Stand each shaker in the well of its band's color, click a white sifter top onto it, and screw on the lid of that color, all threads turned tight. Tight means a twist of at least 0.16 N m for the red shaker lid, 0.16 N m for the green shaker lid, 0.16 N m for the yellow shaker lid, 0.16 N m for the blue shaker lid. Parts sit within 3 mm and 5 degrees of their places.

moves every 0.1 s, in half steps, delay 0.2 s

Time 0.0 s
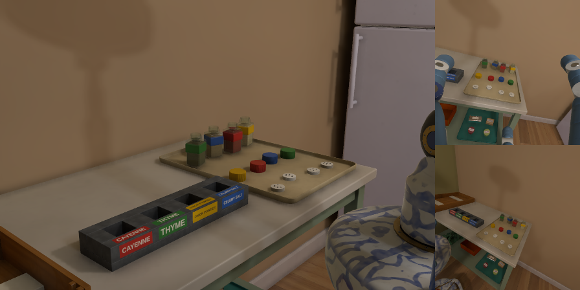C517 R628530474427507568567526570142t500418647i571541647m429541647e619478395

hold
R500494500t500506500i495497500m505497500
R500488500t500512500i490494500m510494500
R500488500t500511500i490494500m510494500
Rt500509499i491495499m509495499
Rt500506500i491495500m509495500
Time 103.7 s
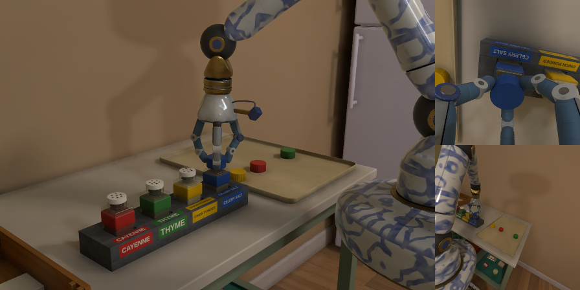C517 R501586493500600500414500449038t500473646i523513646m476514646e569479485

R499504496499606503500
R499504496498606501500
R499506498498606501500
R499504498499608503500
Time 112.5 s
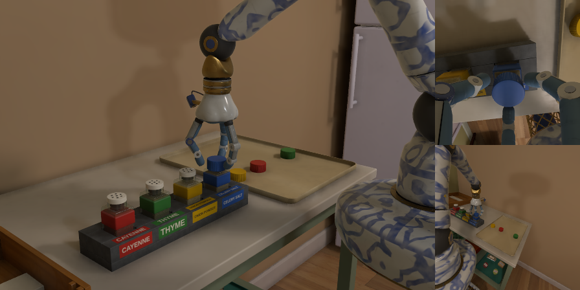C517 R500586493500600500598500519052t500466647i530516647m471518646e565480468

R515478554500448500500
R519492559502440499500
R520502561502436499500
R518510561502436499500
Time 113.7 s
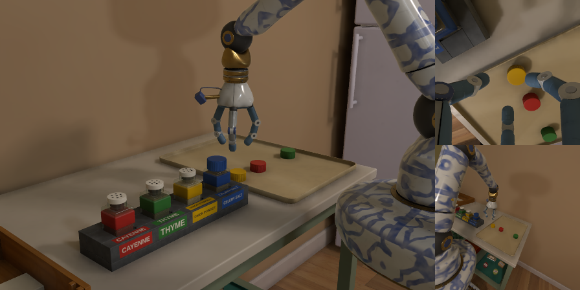C517 R511587527500600500507500600054t500465647i530517647m470518646e568480485

R503556510500458500500
R501550502502476499500
R500532500502488499500
hold
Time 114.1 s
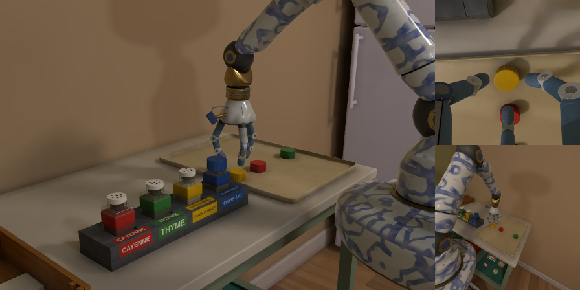C517 R513597531500600500472500596054t500465647i530517647m470518646e565484493

R502500499
hold
hold
R503506501
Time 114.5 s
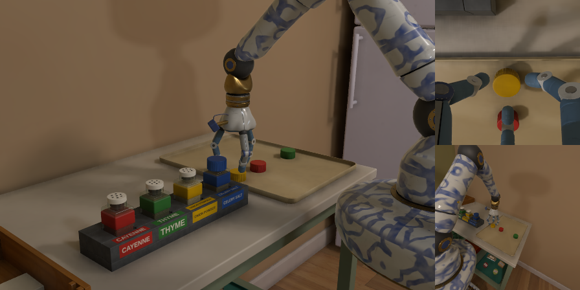C517 R513602531500600500467500594054t500465647i530517647m470518646e563486494

R506516504
R506522504498500501500
R503526501t500501500i499499500m501499500
R500524500t500505500i495498500m504497500
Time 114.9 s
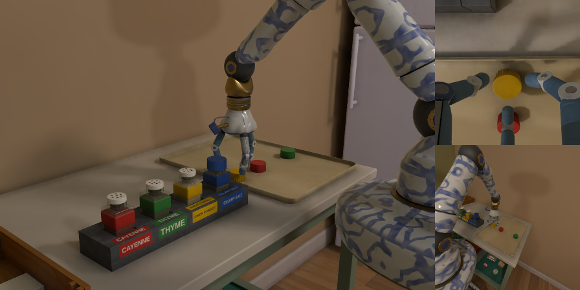C517 R513604532500600500467500594054t500465647i530517647m470518646e563486494

R499516498t500505500
R500508500t500505500i495498500m504497500
Rt500505500i496497500m504498500
Rt500505500i496497500m504498500
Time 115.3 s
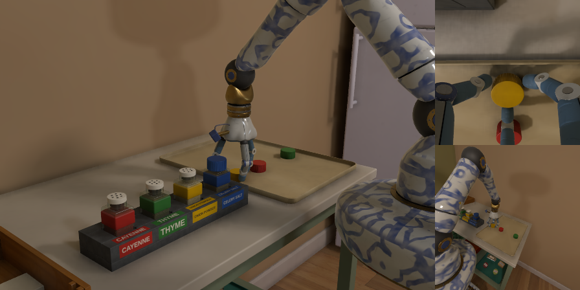C517 R514608532500600499467500595047t500469647i527516647m473516646e561488496

Rt500505500i496497500m504498500
R500496500t500503499i496498499m503498499
R500490500t500506498i492495497m507495497
R500478500t500509496i488493494m512493495
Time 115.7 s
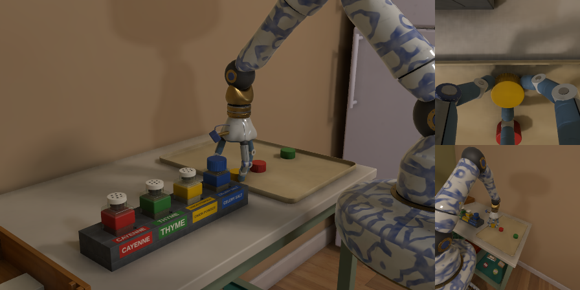C517 R514608532500600500467500595040t500473647i524514647m475515647e561489496

R502470499
R502476499
R500488500
hold
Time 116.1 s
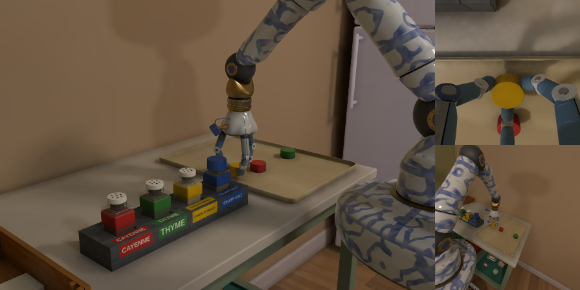C517 R514604532500600500467500594038t500474646i523513646m476514646e563487495

hold
R502478499503488503500
R501456497506474506500
R498448488511454509500
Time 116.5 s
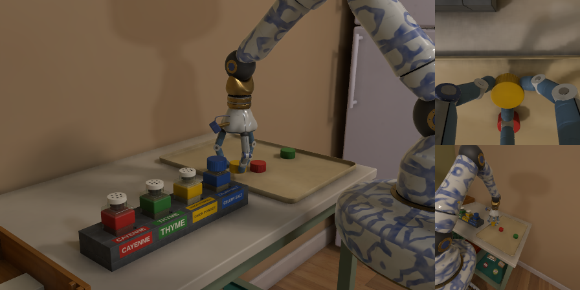C517 R514602532500600500466500594038t500474646i523513646m476514646e563486495

R493450479514436512500
R489458472517430513500
R488466468521430512500
R484472465522428510500
